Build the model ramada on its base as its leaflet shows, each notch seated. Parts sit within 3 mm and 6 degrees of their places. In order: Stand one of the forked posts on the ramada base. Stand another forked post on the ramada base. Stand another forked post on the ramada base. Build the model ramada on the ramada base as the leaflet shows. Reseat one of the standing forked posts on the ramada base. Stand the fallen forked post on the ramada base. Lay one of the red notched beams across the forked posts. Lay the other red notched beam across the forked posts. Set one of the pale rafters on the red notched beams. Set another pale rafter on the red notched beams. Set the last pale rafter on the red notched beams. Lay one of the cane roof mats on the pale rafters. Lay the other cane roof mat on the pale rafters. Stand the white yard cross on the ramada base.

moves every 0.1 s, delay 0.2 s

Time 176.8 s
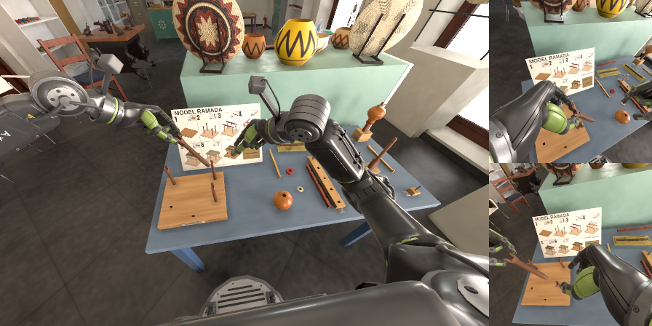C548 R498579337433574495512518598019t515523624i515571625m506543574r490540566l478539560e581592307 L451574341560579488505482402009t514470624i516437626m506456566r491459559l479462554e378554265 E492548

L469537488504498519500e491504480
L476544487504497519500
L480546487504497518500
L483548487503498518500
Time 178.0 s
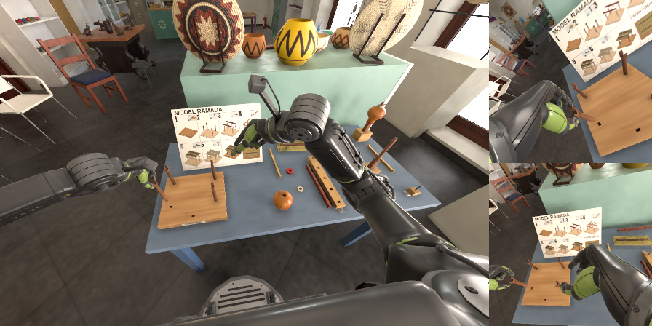C548 R498579337433574495512518598019t515523624i515571625m506543574r490540566l478539560e581592307 L423616332503600502519502402009t514470624i516437626m506456566r491459559l479462554e373561251 E492548

hold
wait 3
L504504498500500501500
L506509496499499503500
L506512495499499503500
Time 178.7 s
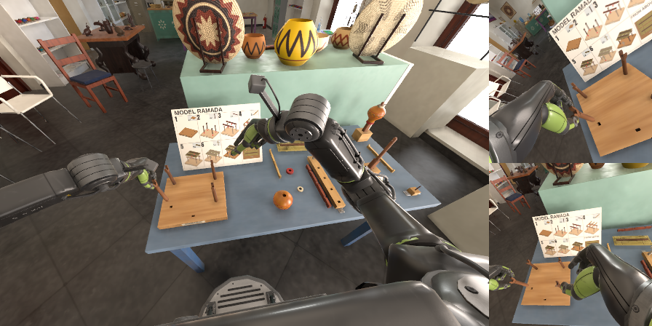C548 R498579337433574495512518598019t515523624i515571625m506543574r490540566l478539560e581592307 L423617332503600502519502402009t514470624i516437626m506456566r491459559l479462554e373561251 E492548

L505512496500500502500
L504510497
L502508498500500501500
L501505499
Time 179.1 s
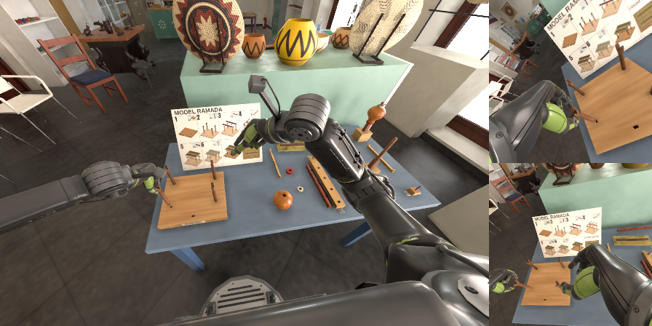C548 R498579337433574495512518598019t515523624i515571625m506543574r490540566l478539560e581592307 L425622330500600501519501402009t514470624i516437626m506456566r491459559l479462554e374563253 E492548

L501503499
hold
hold
hold
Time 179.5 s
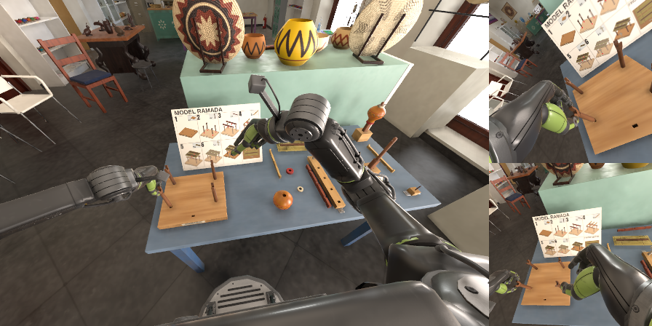C548 R498579337433574495512518598019t515523624i515571625m506543574r490540566l478539560e581592307 L426625330499600501519501402009t514470624i516437626m506456566r491459559l479462554e374564254 E492548

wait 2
L501501499
L501503499
L501504499
L501503499
L501502499
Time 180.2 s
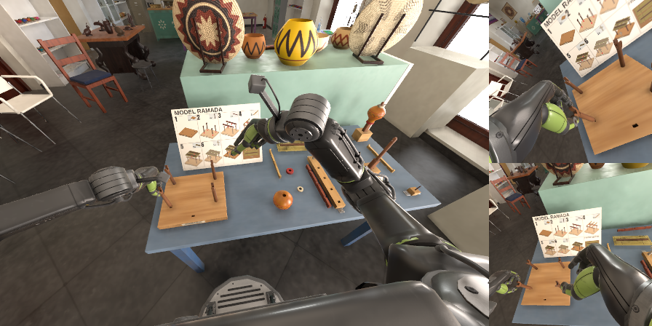C548 R498579337433574495512518598019t515523624i515571625m506543574r490540566l478539560e581592307 L426626330499600501519502402009t514470624i516437626m506456566r491459559l479462554e374565254 E492548

L500502499
hold
hold
hold
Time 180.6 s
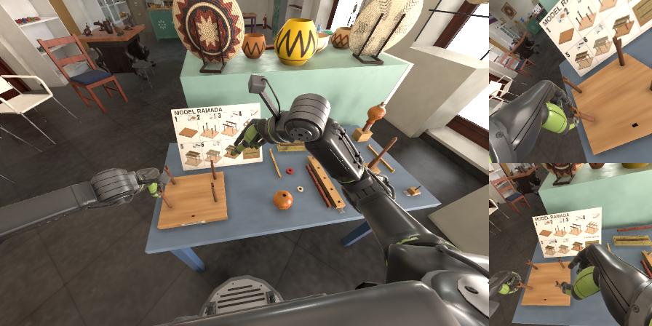C548 R498579337433574495512518598019t515523624i515571625m506543574r490540566l478539560e581592307 L426627330499600501519501402009t514470624i516437626m506456566r491459559l479462554e374565254 E492548

L501502500
L501506500
L501506499
L501504499
L502502499
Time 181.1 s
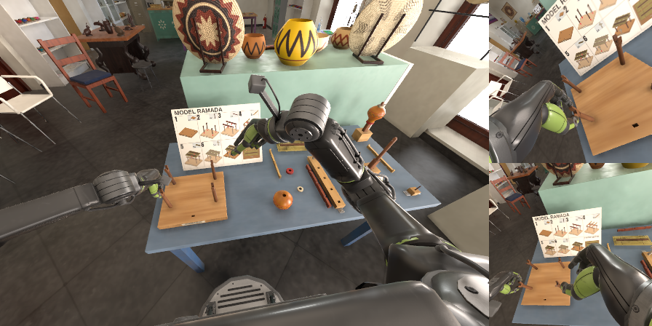C548 R498579337433574495512518598019t515523624i515571625m506543574r490540566l478539560e581592307 L425630330499600501519502402009t514470624i516437626m506456566r491459559l479462554e374566254 E492548

hold
hold
hold
L500499499t501491498i501509498
Lt501500500i500501500
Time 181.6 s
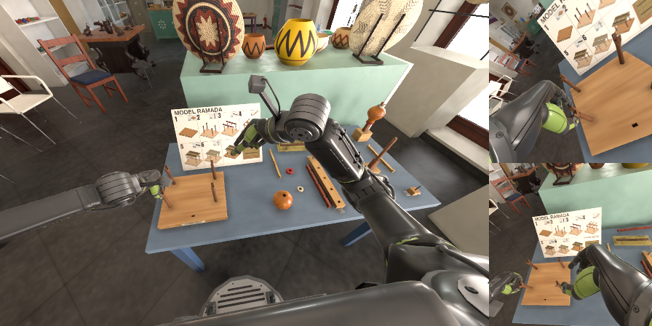C548 R498579337433574495512518598019t515523624i515571625m506543574r490540566l478539560e581592307 L426630330499600501519502402009t514470624i516437626m506456566r491459559l479462554e375567254 E492548

L501498499t500502500i500498500
Lt500504500i500496500
Lt500510499i500490499m500500502r500500502l500500501
L501497499t501510500i500490499r500501504l500500502
L501491499t501506500i500494499m500500506l500499504
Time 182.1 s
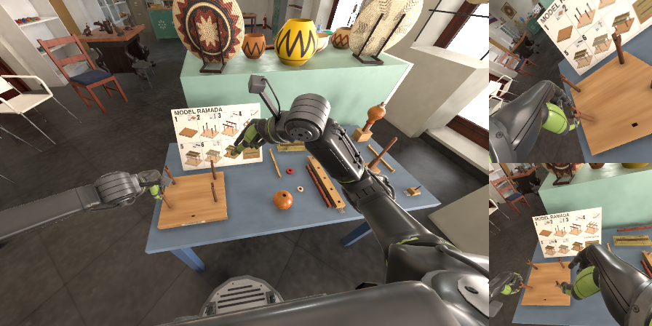C548 R498579337433574495512518598019t515523624i515571625m506543574r490540566l478539560e581592307 L426630330499600501519501402012t514472624i516435626m506456566r491459559l479462554e375566254 E492548

L500483499i499499500m500500506r499500504e499489501
L501474499r499499503e498487500
L501465499r500500502l500500501
L501458499r500500502l500500501
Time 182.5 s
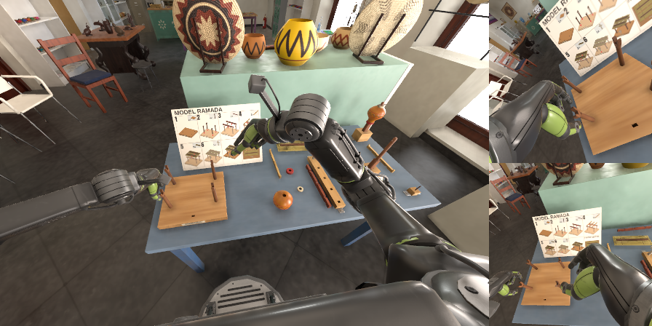C548 R498579337433574495512518598019t515523624i515571625m506543574r490540566l478539560e581592307 L426628330499600501519502402025t515481624i516425625m506456571r491460563l479462557e374564254 E492548

L501452499m500500501
L501451499499500500500
L500453499
L501461500
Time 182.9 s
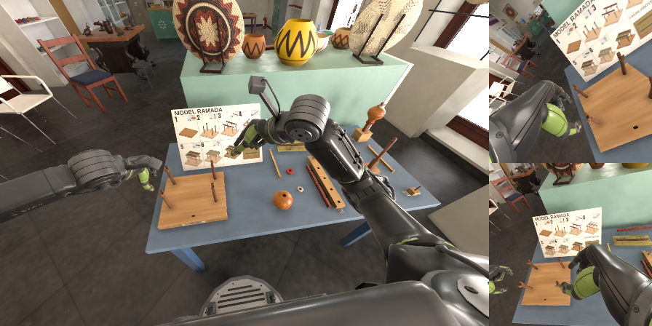C548 R498579337433574495512518598019t515523624i515571625m506543574r490540566l478539560e581592307 L426610330499600502519502402025t515481624i515426625m506456574r490460566l479461559e373558253 E492548

L501472500
L501485499
hold
hold
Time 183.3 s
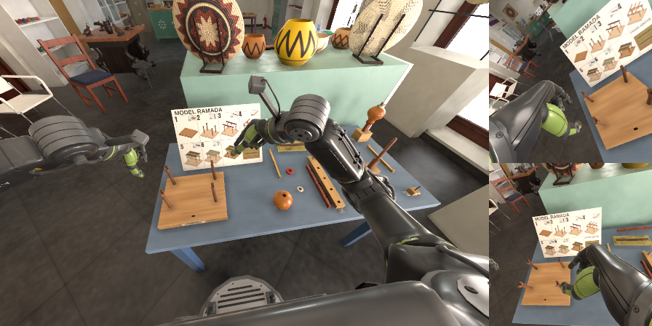C548 R498579337433574495512518598019t515523624i515571625m506543574r490540566l478539560e581592307 L425594330499600501519501402025t515481624i515426625m506456574r490460566l479461559e373553254 E492548

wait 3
Lt500503501i501495501m499500504
Lt500512502i502487502m499496522
Lt500523501i505477501m498474543
Lt500526498i506478499m499449545
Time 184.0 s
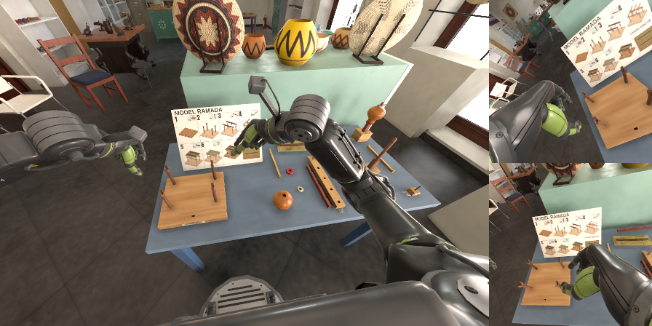C548 R498579337433574495512518598019t515523624i515571625m506543574r490540566l478539560e581592307 L425592330499600501519501402025t515481624i515426625m506456574r490460566l479461559e373553254 E492548

Lt500519497i506482497m499447527
Li504491497m502461507
Lm502482500
hold
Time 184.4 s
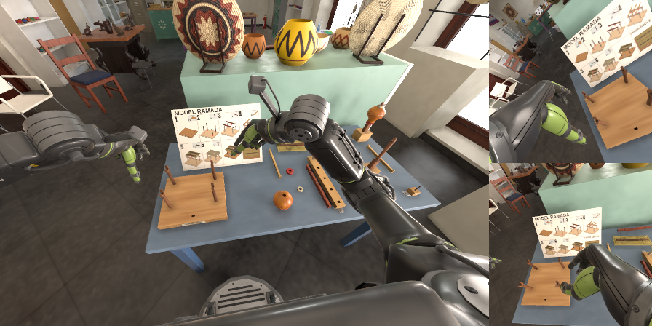C548 R498579337433574495512518598019t515523624i515571625m506543574r490540566l478539560e581592307 L425592330499600501519501402088t515508624i521399626m504412626r490460566l479461559e373553254 E492548

hold
Lm500499500
B502498496
B505494488
